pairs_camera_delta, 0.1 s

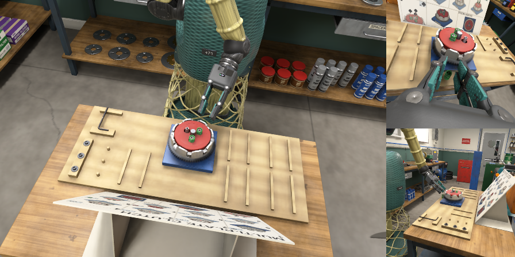R 48 -54 912, -40 91 -7, -90 -38 21, 27. Camera 752, 8 -62 -78

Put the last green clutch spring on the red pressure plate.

position x=-6 y=+11 z=+1 rotation rx=-0.8 ry=-0.4 rz=+0.3 grip=+1
